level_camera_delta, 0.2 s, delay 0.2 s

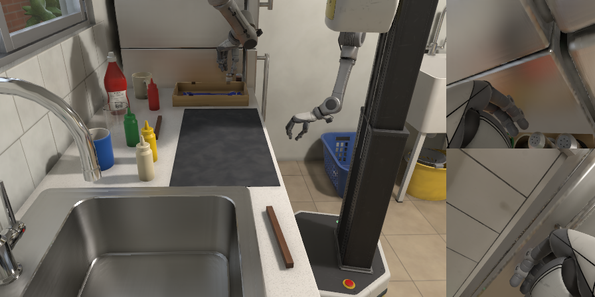R 347 738 1495, -26 97 5, -95 -26 17, 15, tips 16 35 135, 25 66 135, 7 66 135, -11 66 131. L 24 395 1451, -1 100 2, 59 2 -80, 43, tips 14 -21 134, 26 -81 136, 7 -81 135, -11 -43 71. Base. Camera 1400, 0 47 88, 100 0 0

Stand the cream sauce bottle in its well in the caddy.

R500500499500500500501t500500500m500500500r500499500 L471483410500500500510t499505500i500495500m501495500r500500500 B500500500
